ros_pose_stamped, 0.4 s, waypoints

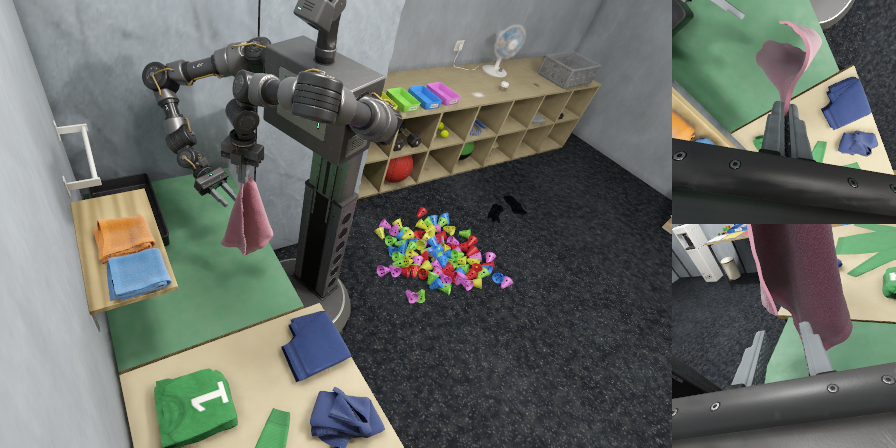R 357 -92 1042, -4 95 -31, 100 4 0, 34. L 409 41 1250, 0 0 -100, -41 91 0, 3. Base. Camera 1062 803 2058, -61 -39 -69, -64 75 15
right_pose: {position: {x: 0.3568, y: -0.0918, z: 1.0415}, orientation: {x: -0.560, y: -0.583, z: -0.407, w: 0.425}}
right_gripper: {position: 0.0343}
left_pose: {position: {x: 0.4093, y: 0.0405, z: 1.2499}, orientation: {x: 0.208, y: -0.978, z: -0.001, w: 0.002}}
left_gripper: {position: 0.0025}
base: {forward: 0.0000, left: 0.0000, turn_left: 0.000}

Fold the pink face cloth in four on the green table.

right_pose: {position: {x: 0.3500, y: -0.0757, z: 1.0412}, orientation: {x: -0.550, y: -0.580, z: -0.413, w: 0.437}}
left_pose: {position: {x: 0.4097, y: 0.0402, z: 1.2496}, orientation: {x: 0.064, y: -0.998, z: -0.002, w: 0.002}}
left_gripper: {position: 0.0004}
